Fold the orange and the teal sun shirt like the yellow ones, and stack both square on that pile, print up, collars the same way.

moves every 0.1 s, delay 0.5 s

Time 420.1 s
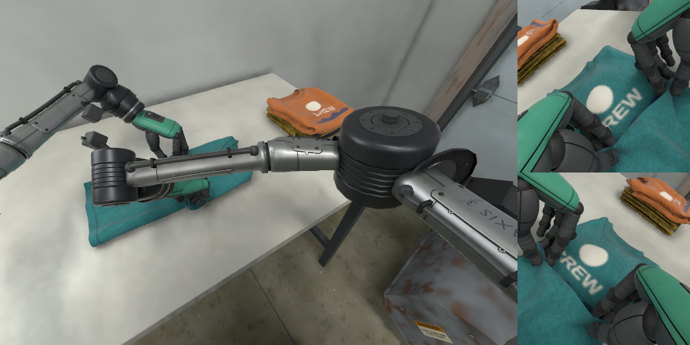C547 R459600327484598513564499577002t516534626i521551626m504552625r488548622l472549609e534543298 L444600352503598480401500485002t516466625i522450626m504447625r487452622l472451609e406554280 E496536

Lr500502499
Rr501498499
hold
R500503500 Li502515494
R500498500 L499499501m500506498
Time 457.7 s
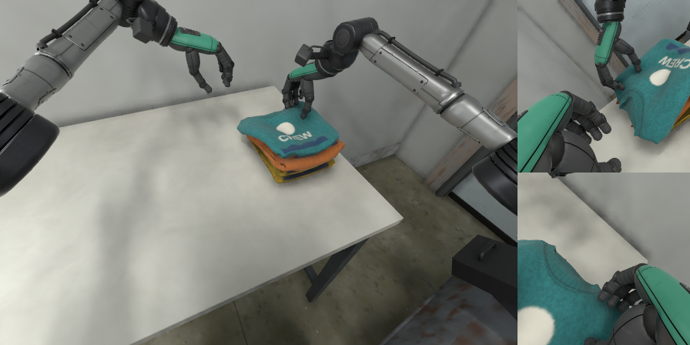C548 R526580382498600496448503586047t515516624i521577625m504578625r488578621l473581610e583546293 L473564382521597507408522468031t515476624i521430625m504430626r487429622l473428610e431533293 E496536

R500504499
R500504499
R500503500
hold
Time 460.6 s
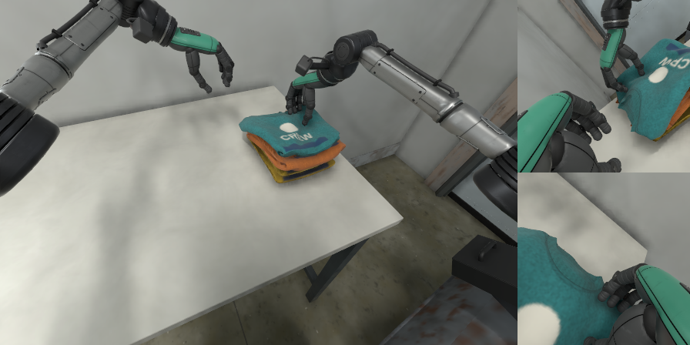C548 R529585383498600495454504589046t515516625i521577625m504578625r488578621l473581610e584547292 L473564382521597507408522468031t515476624i521430625m504430626r487429622l473428610e431533293 E496536

Rt499499500
R501500500
R502500500500502500500
R503500500500503500500
R503500500500503500500
R503500500500503499500
R503500501500503499500
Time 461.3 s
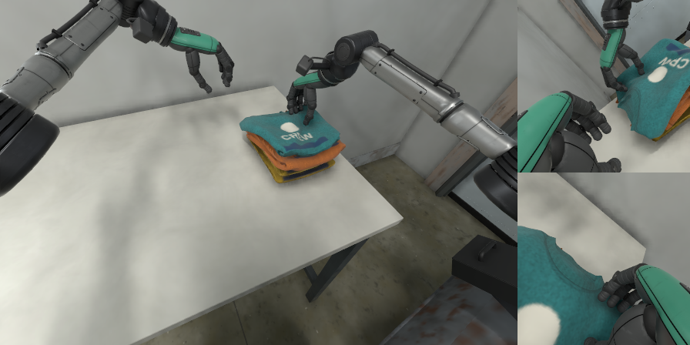C548 R529585383498600495455504589047t515516624i521577625m504578625r488578621l473581610e584547292 L473564382521597507408522468031t515476624i521430625m504430626r487429622l473428610e431533293 E496536

R503499501501503500500
R504500500
R503500500500502500500t499499500
hold
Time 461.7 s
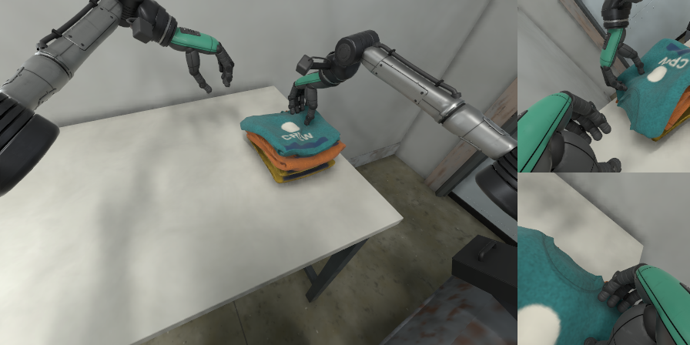C548 R531585383498600495458504591047t515516624i521577625m504578625r488578621l473581610e585547291 L473564382521597507408522468031t515476624i521430625m504430626r487429622l473428610e431533293 E496536

Rm499499501
Rt499500501
hold
hold
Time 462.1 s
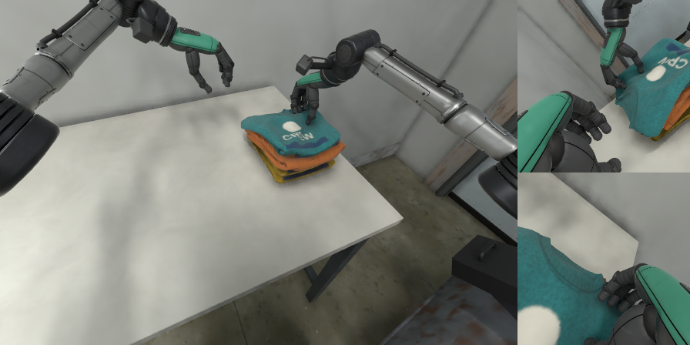C548 R532585383498600496462503592047t515515624i521577625m504578625r488578621l473581610e585547291 L473564382521597507408522468031t515476624i521430625m504430626r487429622l473428610e431533293 E496536

Rt499500500
Rm500500499
R500499500
R501496500t499500499m501501499
R501494500
R500494500
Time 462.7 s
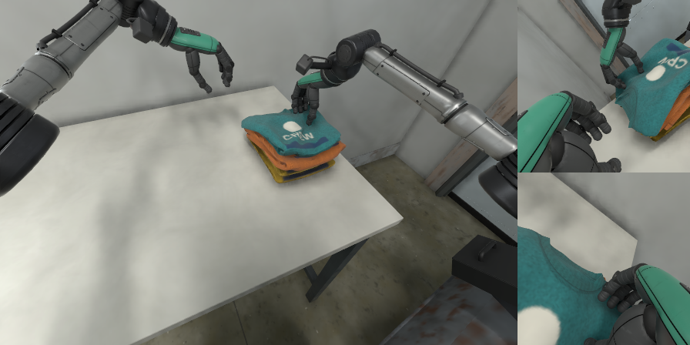C548 R532585383498600495462504593047t515516625i521577625m503577626r488578621l473581610e585547291 L473564382521597507408522468031t515476624i521430625m504430626r487429622l473428610e431533293 E496536

R500494499
R500494499t501500500
R500494500
R500494500
R500493500
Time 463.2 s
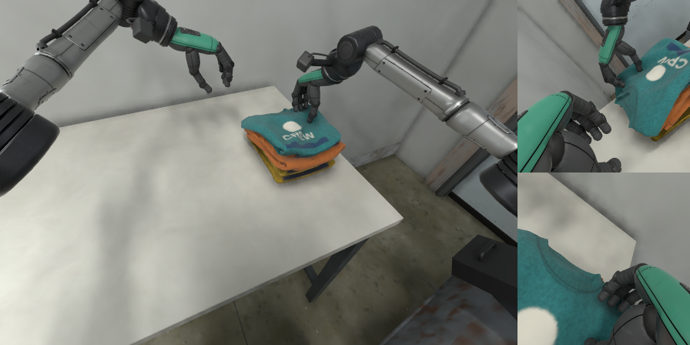C548 R532583383498600496462504593047t514516624i521577625m504578625r488578621l473581610e585547291 L473564382521597507408522468031t515476624i521430625m504430626r487429622l473428610e431533293 E496536

R500493500
R500491499
R502489498501499501500
R503486497502499501500
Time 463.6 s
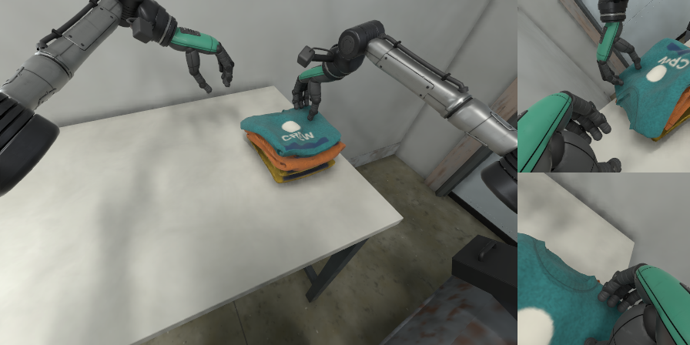C548 R532580383498600495462504593047t515516624i521577625m504578625r488578621l473581610e585546291 L473564382521597507408522468031t515476624i521430625m504430626r487429622l473428610e431533293 E496536

R503486496503499501500
R503486496502499501500
R502486496502498501500e507494497
R502485497502498501500
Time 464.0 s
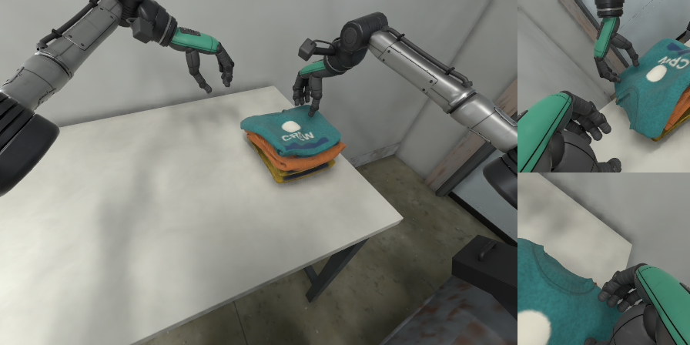C548 R532577383498600496462503592047t515516624i521577625m504578625r488578621l473581610e586545291 L473564382521597507408522468031t515476624i521430625m504430626r487429622l473428610e431533293 E496536

R503486497502499501500
R502490497
hold
hold
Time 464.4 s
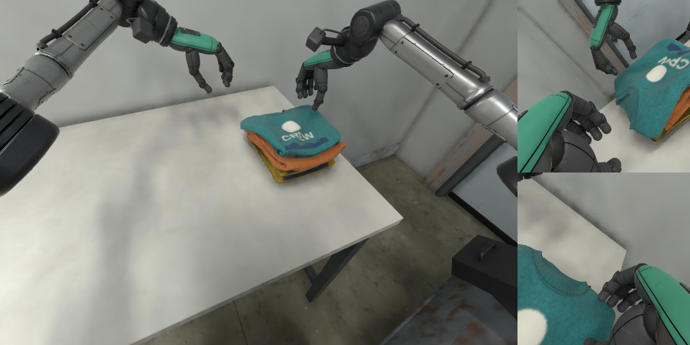C548 R533571382496600500460499592047t515516624i521577625m504578625r488578621l473581610e589543290 L473564382521597507408522468031t515476624i521430625m504430626r487429622l473428610e431533293 E496536

hold
hold
R504505502498501503500
R508510505496502506500
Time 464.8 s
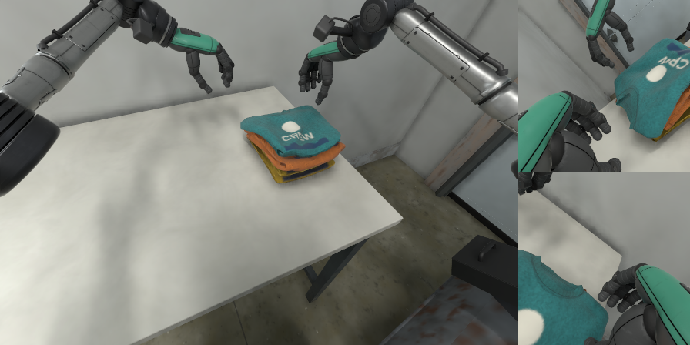C548 R534567381495600502459497591047t515516624i521577625m504578625r488578621l473581610e590542289 L473564382521597507408522468031t515476624i521430625m504430626r487429622l473428610e431533293 E496536

R509513506495503508500
R509512505495503508500
R509513505494503508500
R509512505494503508500
R509513505495503508500
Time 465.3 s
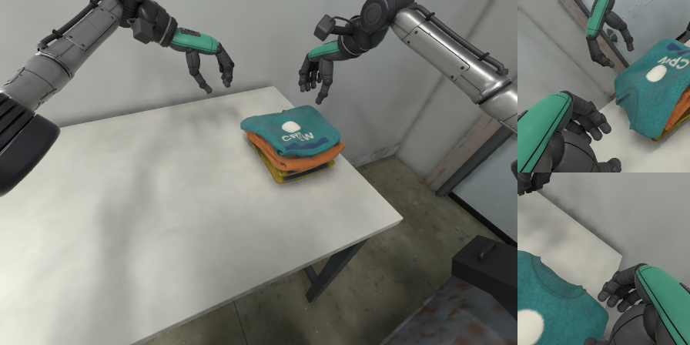C548 R535568382493600499460498592047t515516624i521577625m504578625r488578621l473581610e590543289 L473564382521597507408522468031t515476624i521430625m504430626r487429622l473428610e431533293 E496536

R508512505496503507500
R505510503497502504500
R501506501
R499505499
